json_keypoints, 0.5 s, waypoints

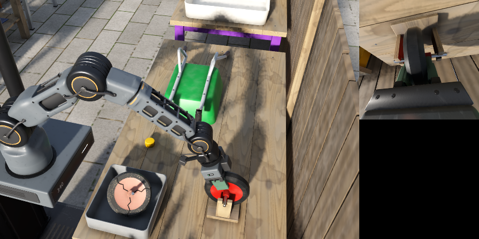R 669 83 121, 41 3 -91, -7 100 0, 30. Camera 722 -634 1026, -19 71 -68, 96 27 1
{"arm": {"points": [620.2, 79.3, 230.8, 671.1, 57.6, 121.5, 667.6, 107.4, 121.4]}}

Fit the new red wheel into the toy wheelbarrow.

{"arm": {"points": [616.3, 80.2, 256.6, 667.1, 63.7, 147.3, 664.7, 102.4, 147.3]}}
